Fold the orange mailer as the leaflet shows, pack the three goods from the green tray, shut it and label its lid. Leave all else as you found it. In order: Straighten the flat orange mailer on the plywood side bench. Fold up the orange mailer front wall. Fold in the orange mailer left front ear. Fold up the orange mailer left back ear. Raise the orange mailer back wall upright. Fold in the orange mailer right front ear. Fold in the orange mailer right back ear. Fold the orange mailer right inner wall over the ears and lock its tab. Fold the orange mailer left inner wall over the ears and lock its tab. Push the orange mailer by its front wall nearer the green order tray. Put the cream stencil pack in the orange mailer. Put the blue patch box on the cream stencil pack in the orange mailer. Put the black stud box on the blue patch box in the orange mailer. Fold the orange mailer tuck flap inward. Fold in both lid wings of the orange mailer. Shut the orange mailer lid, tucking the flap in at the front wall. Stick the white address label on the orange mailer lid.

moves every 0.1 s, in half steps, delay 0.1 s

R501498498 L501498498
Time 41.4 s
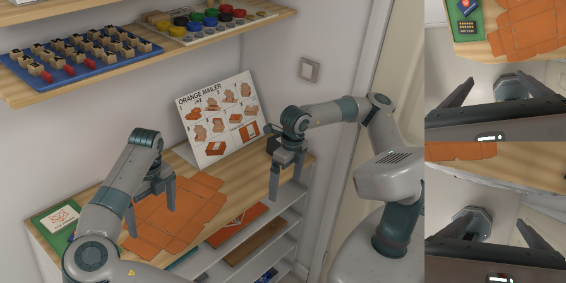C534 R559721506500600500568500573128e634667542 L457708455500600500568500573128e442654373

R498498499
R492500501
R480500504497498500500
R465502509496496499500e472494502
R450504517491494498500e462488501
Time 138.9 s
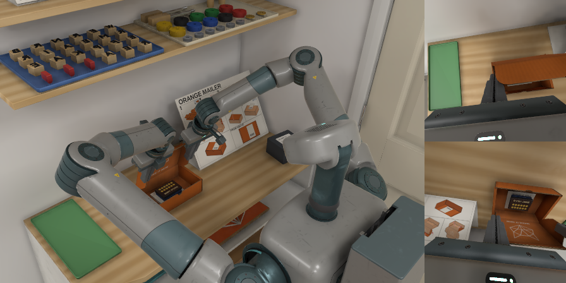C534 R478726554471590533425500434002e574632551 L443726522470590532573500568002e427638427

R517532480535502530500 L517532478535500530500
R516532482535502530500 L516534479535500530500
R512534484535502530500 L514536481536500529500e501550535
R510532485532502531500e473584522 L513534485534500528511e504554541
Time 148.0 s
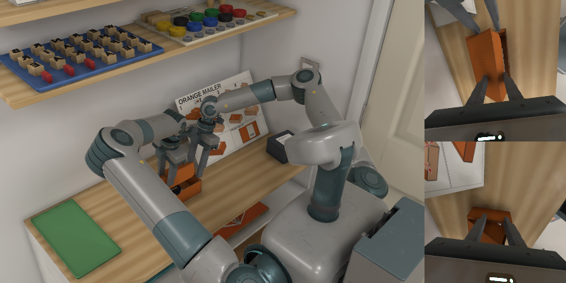C534 R483744554477595481565500424050e579654560 L459732530486598515564520426045e439639444

L502522494518500516509
L504524493518500516500
L504522495515502513500e512488505
L504520495505502504497e506498505
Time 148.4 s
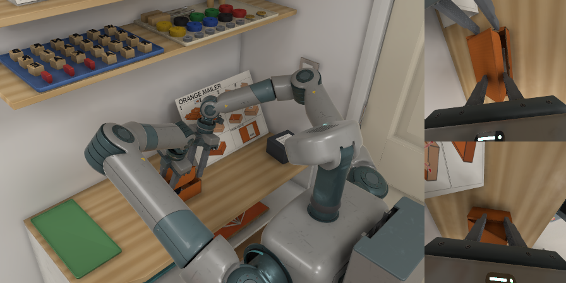C534 R483744554477595481565500424050e579654560 L460736529476593528561537430045e440636443

L504516495491502492500e498512506
L504516493480500483500e491528508
L504516493476500479508e489536509
L505518491477500480500
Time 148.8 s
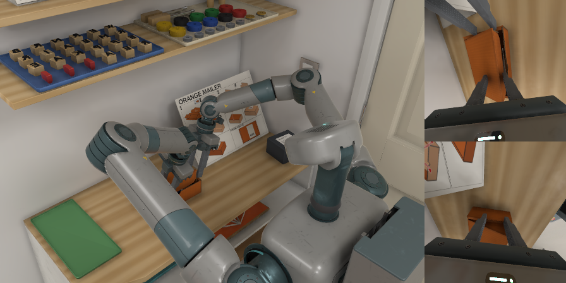C534 R483744554477595481565500424050e579654560 L460738528477593527561536429043e440636444

L509522489482500484517
L511522488488500489500
L512524486494500495504
L512524486
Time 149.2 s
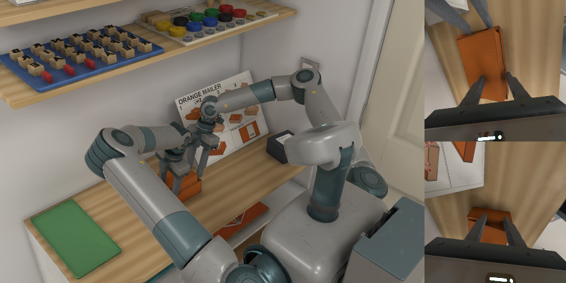C534 R483744554477595481565500424050e579654560 L461741527485597517564523426063e439641445

L511522488
L507518492
L504516495
hold
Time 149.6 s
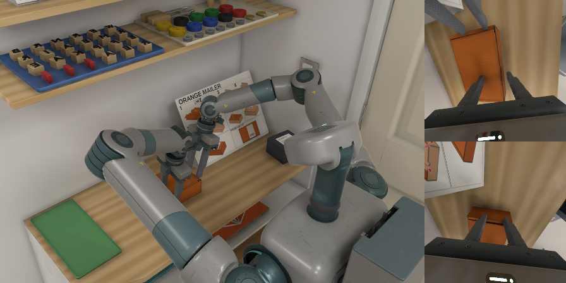C534 R483744554477595481565500424050e579654560 L463744526486598516564522426067e439642445

L503510497
hold
hold
L503504497
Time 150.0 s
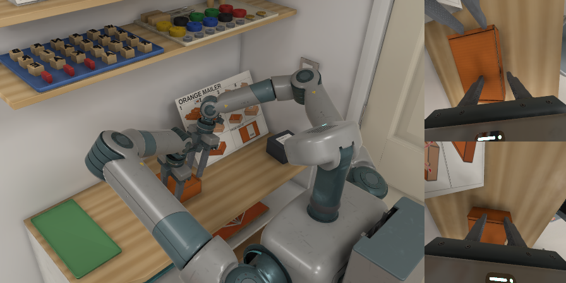C534 R483744554477595481565500424050e579654560 L463745526486598516564522426067e439643445

hold
hold
R501504498 L507482492
R501484498 L512464489501502498496
R501462498 L522456496509512502500e503466484
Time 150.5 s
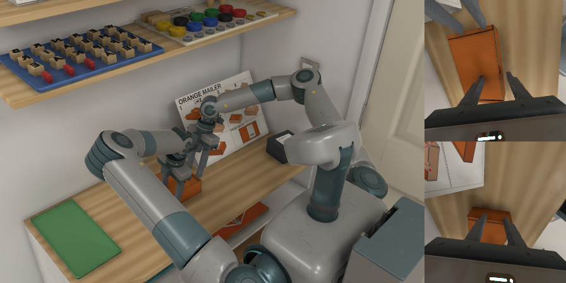C534 R483744554478595481565500424050e579654560 L463745525486598516564522426066e439643445

R500444497 L536462505519520506497
R502448494 L547472510527528508500
L549478514532532509497
R501490498501500498500 L549482517532532509500
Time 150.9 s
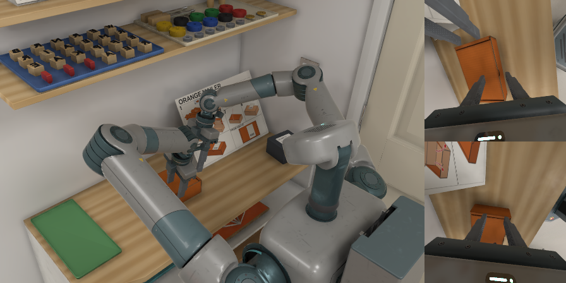C534 R483737555478596482565500424050e580650560 L468739526485596525556529423060e439637443

R498498499501498498497 L548484518532534509496
R494496500504484501500 L549484517532532509500
R492492501506470505500e487504499 L551484515532534509497e493504496
R490490502509458508500 L551482515532532509500e489512498
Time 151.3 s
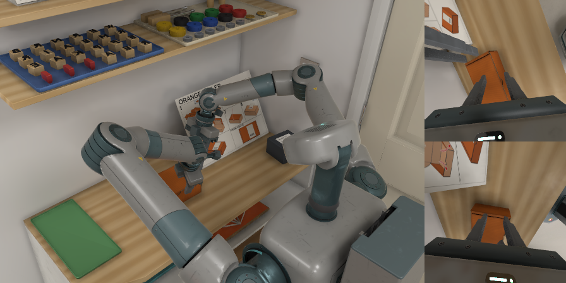C534 R483736555479596482569501427047e579650559 L476736530486587547537549421050e439634441

R490490502510454506497 L551482515532534509497e484520497
R490490502512452508500 L551484515533534508500
R489488501512452508500 L551484518533534508497
R487486502512452508500 L551482518533532508500
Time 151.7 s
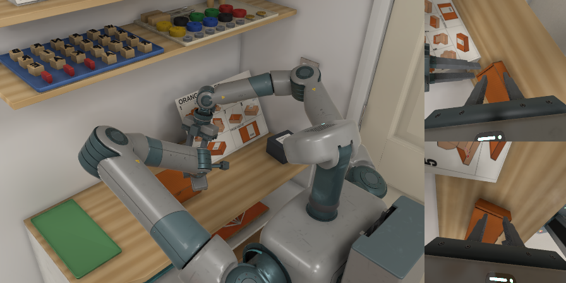C534 R481735556480596482585508448044e578650559 L485734533492577564519564425044e437636440

R490488502510452506497 L551482518533532511496
R490488502510452506500 L549482517533532511500
R490490502510454506500 L548482515532532509500
R489488504511454509500 L535486509523522507500
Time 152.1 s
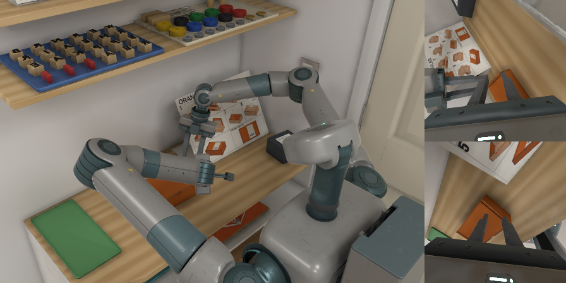C534 R479733556481597482595514473041e576652559 L493731536501564577502577436040e433645440

R489490504511452509496 L519492503513512503500
R490488502511452509500
R490488502512452508500e481504497
R489488501510452506500
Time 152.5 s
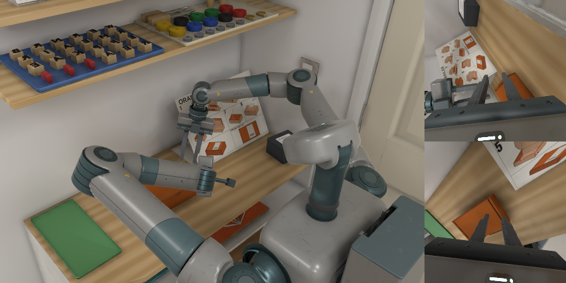C534 R477731557481597483598520501037e575654560 L496730537506558582495582443040e431650440

R487488502510452506497
R487488502510452506500
R489488504512454508500
R490488502512454508500
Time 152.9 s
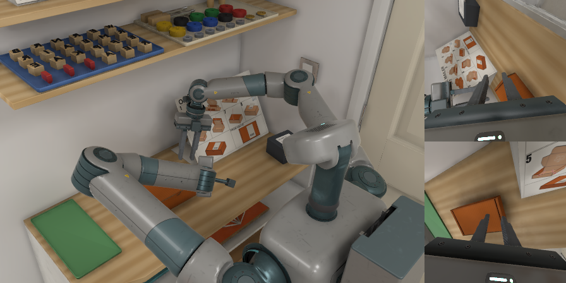C534 R475730558482597483593523529034e572654559 L496730537506558582495582443040e431651440

R490488502512452508496
R490490502512452508500
R490490502509454508500
R493492502506468505500
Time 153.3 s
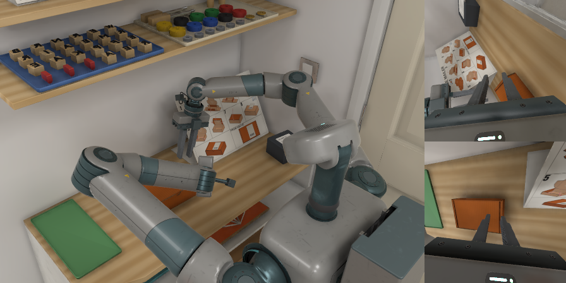C534 R474728559482597484581524554030e571656559 L496730537506558582495582443040e431651440

hold
hold
hold
hold
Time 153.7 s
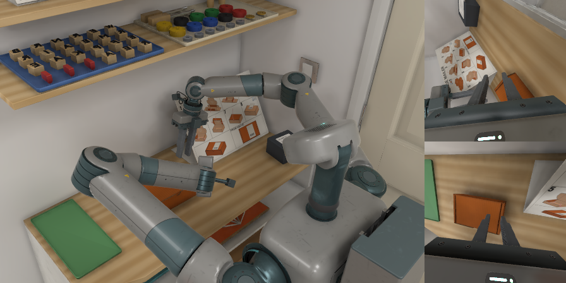C534 R473727559482597484574524563030e570657559 L496730537506558582495582443040e431651440

hold
R500498494 L500498497
R498498493 L497498495 B500498500
R495498490 L494498492 B501496500
R494498489 L494498489 B501495500
R491498486 L492498488 B501494500
R489498482 L489498482 B501493500
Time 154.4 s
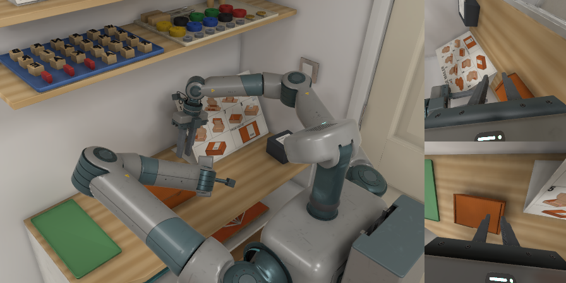C534 R473727559482597484574524563030e570656560 L496730538506557582495582443040e431651440

R487496478e483494493 L486498480e486498482 B502491500
R486498480 L484498478e486498480 B502490500
R483498477 L483498477e483500477 B502489500
R483498474 L483498474e484500475 B502488499
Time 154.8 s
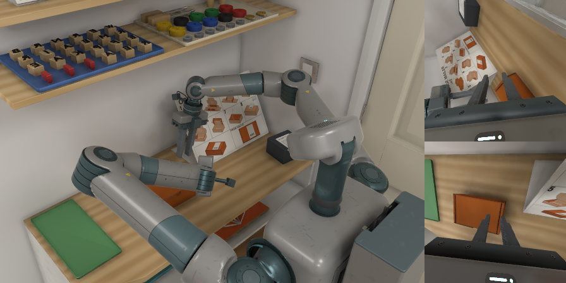C534 R473727559482597484574524563030e570655562 L496730538506557582495582443040e431650440

R480496469 L480498472 B502487499
R480498469 L480498469 B502486500
R478498467 L478498467 B502486500
R477498466502498501500 L477498466 B503485500
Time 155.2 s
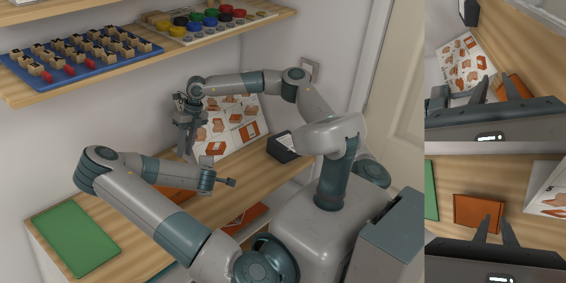C534 R473727560482597484574524563030e571655565 L497730538506557582495582443040e431650441

R475498465 L475500465 B503484500
R474498463 L472500465 B503484500
R474498463500500500500 L475498465 B503484500
R472498462 L474498463 B503483500
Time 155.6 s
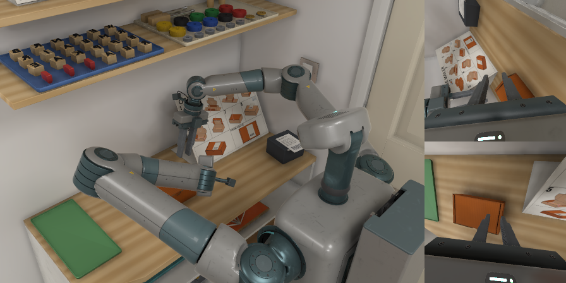C534 R473727560481597484574524563030e571655569 L496730538506558582495582443040e432651440

R472498462 L474498463 B503483500
R474498463 L474498463e479502457 B502483499
R474498463 L474498463e480498456 B502483499
R475498462 L475498462e482500457 B503484500
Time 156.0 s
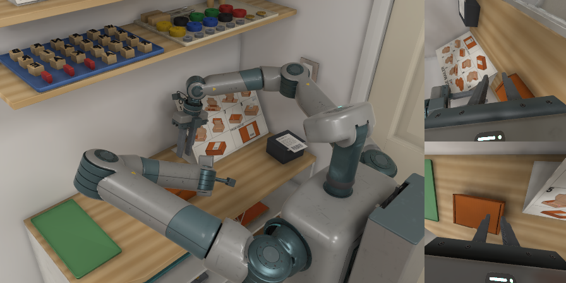C534 R473727560482597484574524563030e571654573 L496730538506557582495582443040e432651438

R476498463 L475498465e483502456 B503484500
R475500465 L474500466e483502456 B503485500
R477498466 L477500466e485502457 B503485500
R478496467 L478498467 B502486500
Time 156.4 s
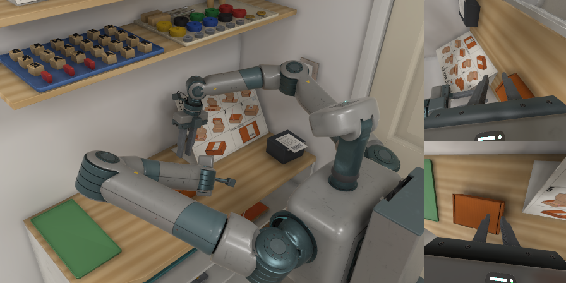C534 R473728560482597484574524563030e571654576 L496730538506557582495582443040e434651437

R478496470 L478498470 B502487500
R481498473 L481498473 B502488500
R481498473e474498485 L483498474 B502489500
R483500477 L484500475 B502490500
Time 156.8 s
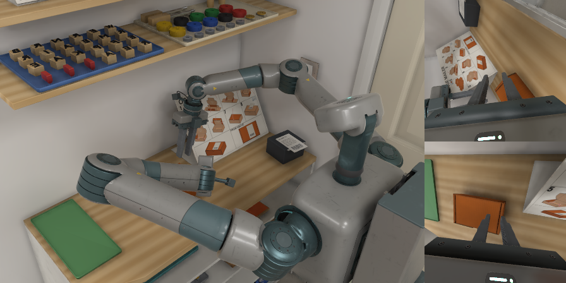C534 R473727559482597484574524563030e570654578 L496730538506557582495582443040e435651434

R486498480 L487498478 B502491499
R487498481 L487498481 B501492499
R492498485 L491498486 B501493500
R493498486 L493498486 B501495500
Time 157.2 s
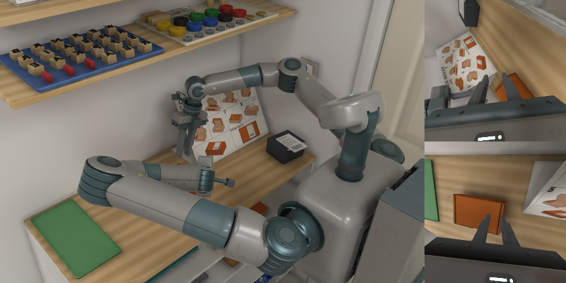C534 R473727559482597484574524563030e570653580 L496730538506557582495582443040e436651433

R495498490 L495498490 B501496500
R497498492 L497498492
hold
hold
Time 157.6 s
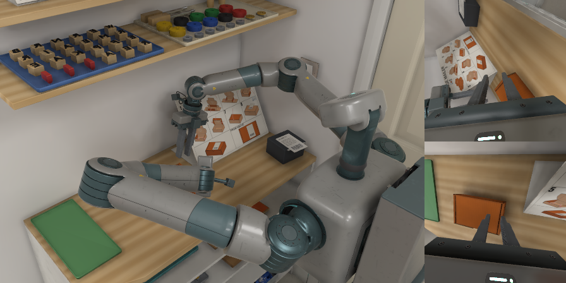C534 R473727559482597484574524563030e569653580 L496730537506557582495582443040e436651432

hold
hold
hold
L544498517503502500500
